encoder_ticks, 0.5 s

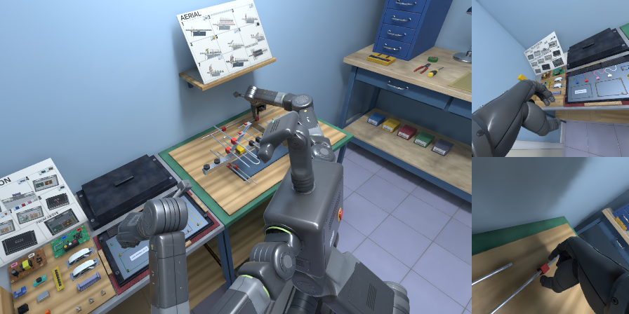R joints 116 64 -117 56 66 -75 80, 539 -686 853, 0 0 -100, 11 -99 0, 23, tips 15 20 125, 15 73 126, 6 43 74, -10 40 66, -22 39 60. L joints 151 80 -84 120 96 -104 45, 365 358 1124, 10 1 -100, -99 -9 -10, 35, tips 15 -22 124, 23 -72 125, 6 -72 125, -10 -40 66, -21 -39 60. Torso joints 171. Base. Camera -61 571 1739, 39 -64 -66, -88 -47 -6
3371,2774,722,2682,2796,1192,2963,23,15,20,125,15,73,126,6,43,74,-10,40,66,-22,39,60,3770,2956,1093,3413,3138,867,2555,35,15,-22,124,23,-72,125,6,-72,125,-10,-40,66,-21,-39,60,171,0,0,2048

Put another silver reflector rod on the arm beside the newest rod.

3354,2769,698,2678,2810,1222,2981,12,15,27,125,15,65,126,6,43,74,-10,40,65,-21,39,60,3769,2957,1092,3414,3138,868,2555,35,15,-22,124,23,-72,125,6,-71,125,-10,-40,66,-21,-39,60,171,0,0,2048
